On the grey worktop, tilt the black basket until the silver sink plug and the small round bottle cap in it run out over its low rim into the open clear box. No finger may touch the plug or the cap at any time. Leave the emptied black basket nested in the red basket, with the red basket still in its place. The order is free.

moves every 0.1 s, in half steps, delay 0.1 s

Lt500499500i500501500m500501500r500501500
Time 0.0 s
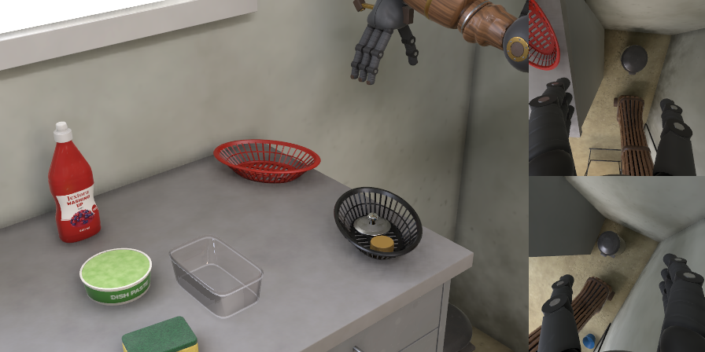C528 R657627677462592490535524591126t500425645i523574647m500574647r477574647e722605616 L560627603500600500579500561126t500576645i523426647m500426647r477426647e609596539

L494504494502504499500t500491500i500509500m500509500r500509500
L486510488506514500500t500488500i500512500m500512500r500512500
L479516481511522501500t500489500i500511500m500511500r500511500
L471520475513528500500t500491500i500511500m500511500r500511500
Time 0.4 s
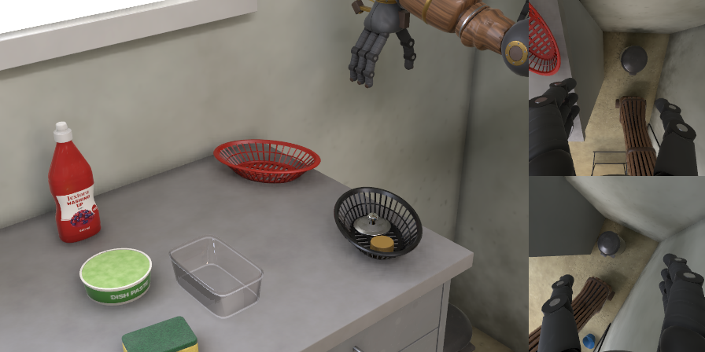C528 R657627677462592490535524591126t500425645i523574647m500574647r477574647e722605616 L557629601500600504585498553109t500565645i523438647m500438647r477438647e608599535

L465524467515536502500t500493500i500511500m500511500r500511500
L460526460518544503500t500494500i500511500m500511500r500511500
L461528449520550504500t500494500i500511500m500511500r500511500
R500498500 L462524441520554504500t500493499i500511500m500511500r500511500
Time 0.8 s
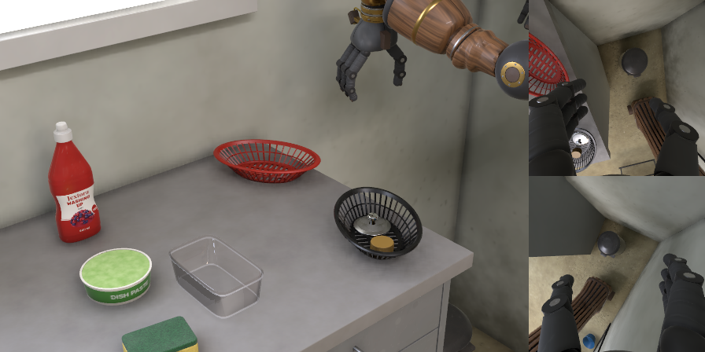C528 R657627677462592490535524591126t500425645i523574647m500574647r477574647e722605616 L548635593502598517597495522089t500558646i523451647m500451647r477451647e602605523

L466522431518556505500t500492499i500511500m500511500r500511500
L468520426516558505500t500491500i500511500m500511500r500511500
L472520423516558505500t500490500i500512500m500512500r500512500
L474518422518558505500t500490500i500512500m500512500r500512500
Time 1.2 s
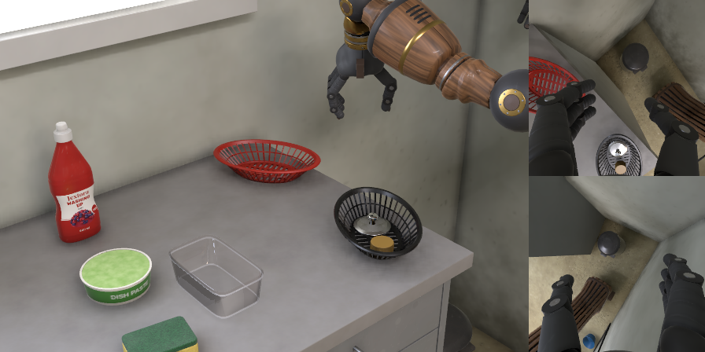C528 R657627677462592490535524591126t500425645i523574647m500574647r477574647e722605616 L541640577508596528597499477067t500548645i523464647m500464647r477464647e595610503

L475516420519558507500t500490500i500505500m500505500r500505500
L476514417519556509500t500490500i500506500m500506500r500506500
L479514414521556508500t500488500
L482512416522556510500t500488500
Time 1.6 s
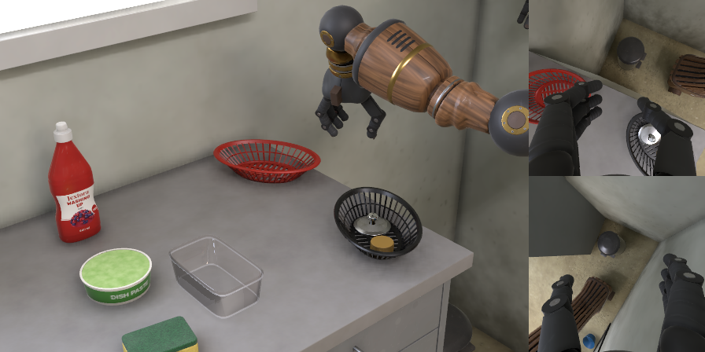C528 R657627677462592490535524591126t500425645i523574647m500574647r477574647e722605616 L536643559517591537578511438047t500537645i523472647m500472647r477472647e590609482

L484512415521556512500t500495499i500504499m500504499r500504499
L487514412521556512500t500486496i500508498m500508498r500508498
L490512409523556514500t500495498i500502499m500502499r500502499
L492510406523554514500t500499500i500497500m500497500r500497500
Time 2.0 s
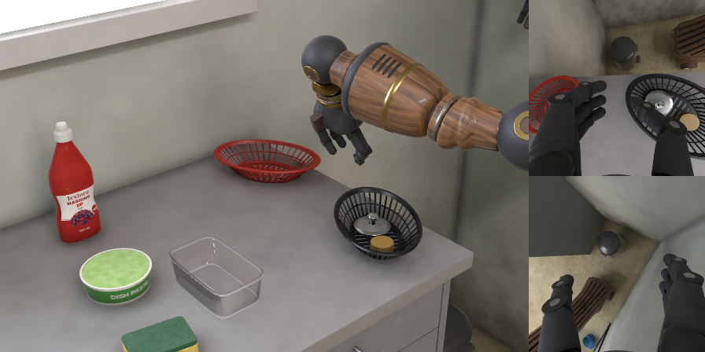C528 R657627677462592490535524591126t500425645i523574647m500574647r477574647e722605616 L533646539525587543543530415030t500525643i523478646m500478646r477478646e587604463

L492508402524554516500
L494508399526554517500i500497501m500497501r500497501
L498508400526552517500t500501501
R502500499 L501512403525550519500
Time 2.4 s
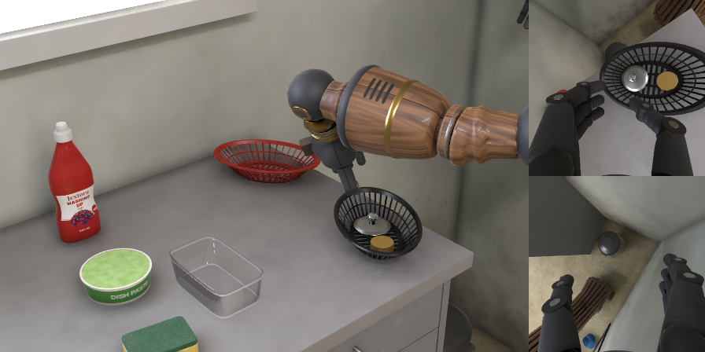C528 R657627676462592490535524591126t500425645i523574647m500574647r477574647e722605616 L532648517533581548502550414037t500528644i523474647m500474647r477474647e587595445

R501500502 L502516411525548519500
L502518420522544518500
L504520427520536517500
L506518437517530515500
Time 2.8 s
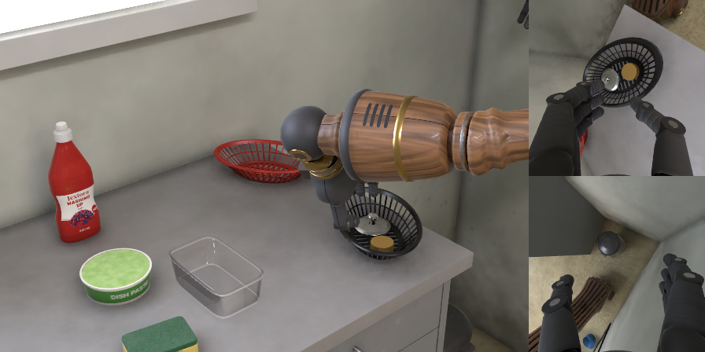C528 R657627677462592490535524591126t500425645i523574647m500574647r477574647e722605616 L533652499537578551468562429037t500528645i523474647m500474647r477474647e588587436

L507514448512522513500
L506510460509516508500
L503506476504510505500
hold
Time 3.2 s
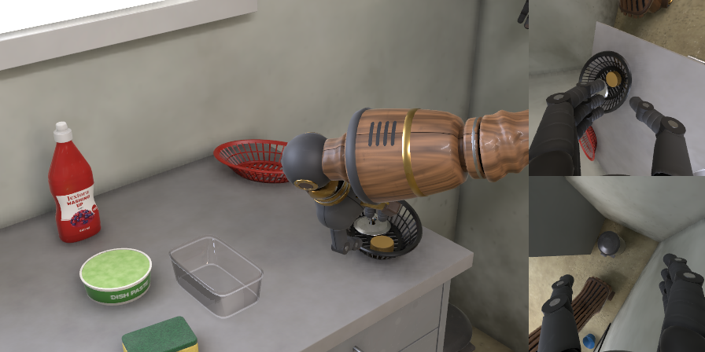C528 R657627676462592490535524591126t500425645i523574647m500574647r477574647e722605616 L534655490538577551454564438037t500528645i523474647m500474647r477474647e588584432

L502500499500502500500
R500500500
Lt500499500i500501500m500501500r500501500
L502512499t500495500i500505500m500505500r500505500
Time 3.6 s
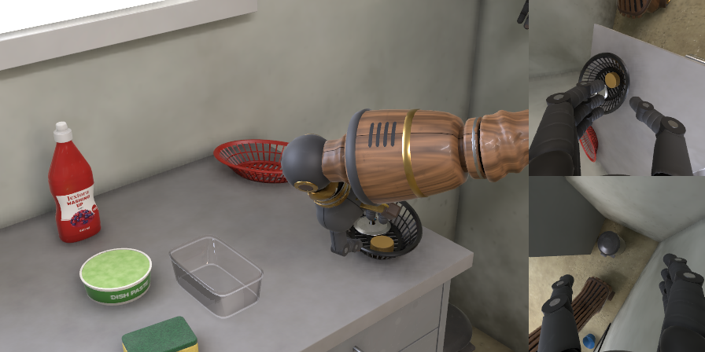C528 R656627677462592490535524591126t500425645i523574647m500574647r477574647e722605616 L534655490539577551454564439037t500528645i523474647m500474647r477474647e588585432

L505534503i500505500m500505500
L509546510t500495500i500505500m500505500r500505500
L514548519500498500500t500497499i500502499m500502499r500502499
L515542521t500487496i500507498m500507498r500507498
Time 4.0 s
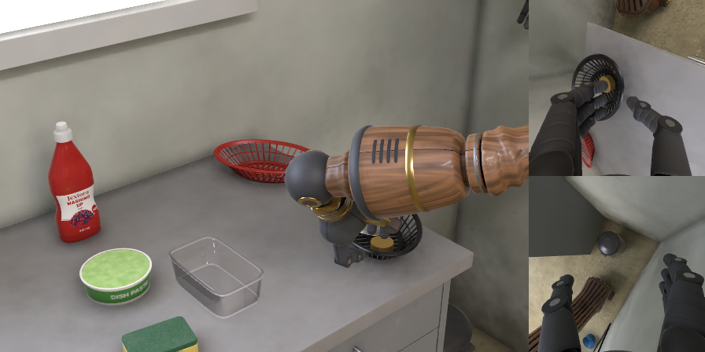C528 R656627677462592490535524591126t500425645i523574647m500574647r477574647e722605616 L536664492539576551454564439026t500523645i523479646m500479646r477479646e590592436

L514530519t500495498i500503499m500503499r500503499
L510516512t500488496i500506499m500506499r500506499
Lt500504502i500498501m500498501r500498501
L502500499
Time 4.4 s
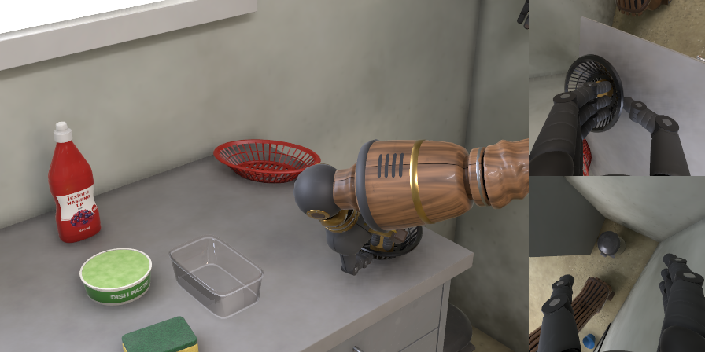C528 R657627677462592490535524591126t500425645i523574647m500574647r477574647e722605616 L538668495539577552454564439013t500514642i523484645m500484645r477484645e592595437

Lt500507503
Lt500503502i500499501m500499501r500499501
Lt500497501i500504501m500504501r500504501
hold
Lt500495500i500506500m500506500r500506500
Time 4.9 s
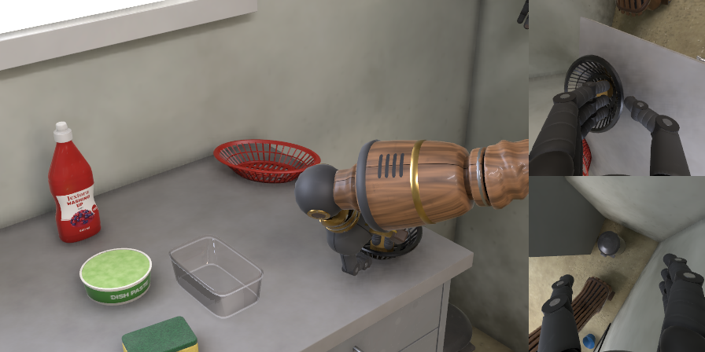C528 R656627677462592490535524591126t500425645i523574647m500574647r477574647e722605616 L538668495539577551454564438019t500519645i523483647m500483647r477482647e592595437

Lt500494500i500506500m500506500r500506500
Lt500494500i500506500m500506500r500506500
Lt500494500i500506500m500506500r500506500
Lt500494499i500501499m500506499r500506499
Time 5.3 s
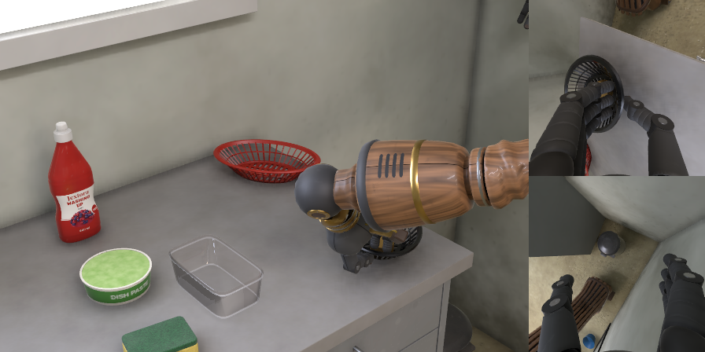C528 R657627677462592490535524591126t500425645i523574647m500574647r477574647e722605616 L538668495539577551454564438006t500513645i523488648m500489647r477489647e592595437

Lt500498499i500503499m500502499r500502499
Lt500487494i500509496m500506497r500507497
Lt500478487i500515493m500511494r500512494
Lt500479488i500514494m500510495
Li500514494m500509496r500512495
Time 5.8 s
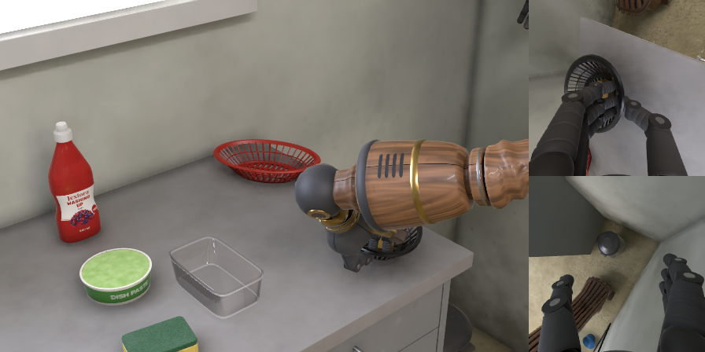C528 R656627677462592490535524591126t500425645i523574647m500574647r477574647e722605616 L538668495539577551454564438000t500510644i523490647m500494645r477492646e592595437

L500492500502500499500t500480489
L500482500505500496500
L499472498510500493500
L499464498512502492500
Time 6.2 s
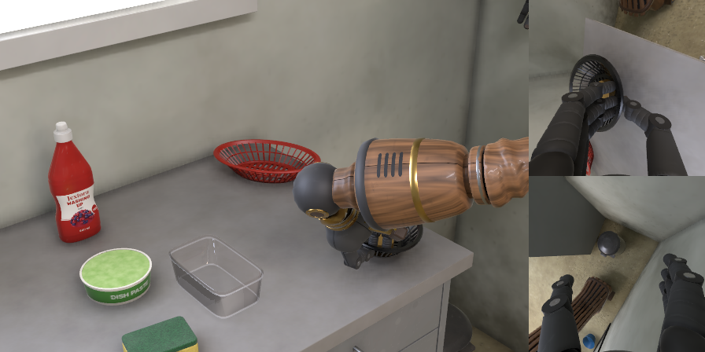C528 R657627677462592490535524591126t500425645i523574647m500574647r477574647e722605616 L538665495541573555457568441000t500509644i523490647m500494646r477491647e591594437

L500464500512502492500
L500468500510500493500
L499478498509500495500
L501490497t500482491i500515494m500511495r500514493
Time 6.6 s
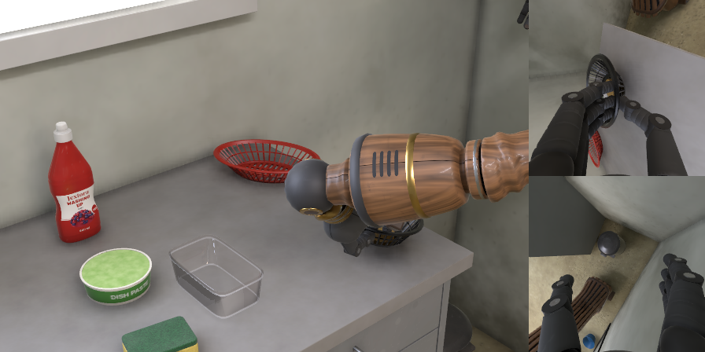C528 R656627677462592490535524591126t500425645i523574647m500574647r477574647e722605616 L538658495545567560460574447000t500508643i523489647m500493646r477491647e590592436

Lt500479489i500517493m500512494r500516492
L500498500t500477487i500518492m500514494r500517492
Lt500474485i500520491m500515493r500518491
L489490493500496500500
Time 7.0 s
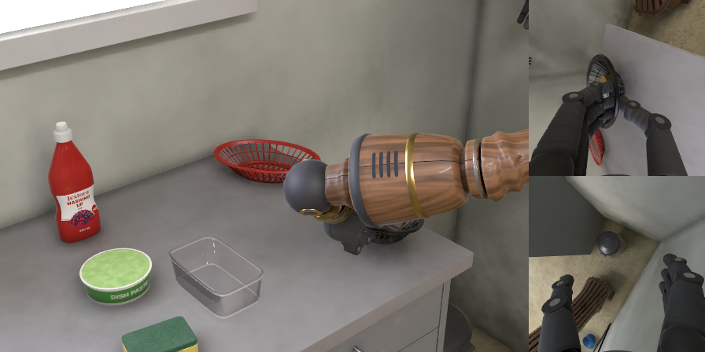C528 R656627677462592490535524591126t500425645i523574647m500574647r477574647e722605616 L538658494545566560460575447000t500508643i523489647m500493646r477491647e590592436

L473478479500490500500t500475485
L454466462500484500500i500520490
L440458450502480499500
L433452439502476499500
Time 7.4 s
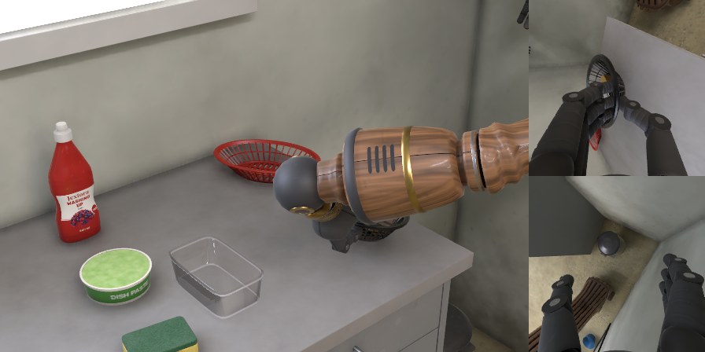C528 R656627677462592490535524591126t500425645i523574647m500574647r477574647e722605616 L528651487538566565466575443000t500508643i523489647m500493646r477491647e587587436

L430446432500472500500
L431444427497470503500
R502498499 L430446423490472507500
R500498500 L431450421483474512500
